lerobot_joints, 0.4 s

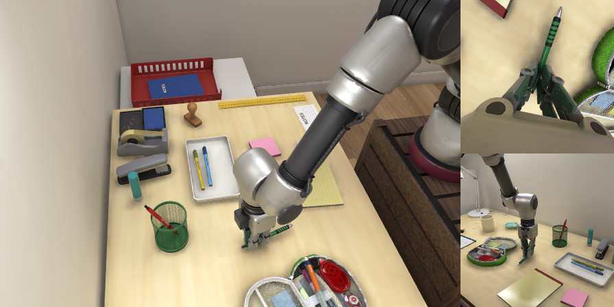R joints -18 44 107 0 33 3, 781 22 28, -7 -2 -100, -25 97 0, 11. Camera 954 491 833, -15 -68 -72, -98 18 3
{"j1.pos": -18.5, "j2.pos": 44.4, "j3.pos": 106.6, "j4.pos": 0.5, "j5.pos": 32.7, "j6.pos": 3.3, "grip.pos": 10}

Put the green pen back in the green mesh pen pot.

{"j1.pos": -17.9, "j2.pos": 52.4, "j3.pos": 88.4, "j4.pos": 1.6, "j5.pos": 63.7, "j6.pos": 2.2, "grip.pos": 0}
